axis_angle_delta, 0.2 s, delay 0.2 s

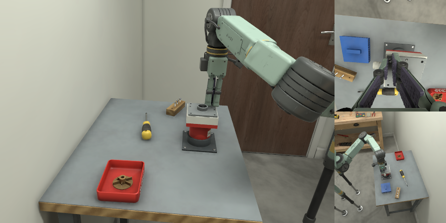R 591 -154 138, 0 1 -100, 9 100 1, 8. Base. Camera 820 630 473, -10 -90 -43, -100 9 4

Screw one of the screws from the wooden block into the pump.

position: -0.2 -0.4 -0.1; rotation: 0.00 0.00 -1.00 54.7; gripper: 0.5
base: 0.0 0.0 0.0
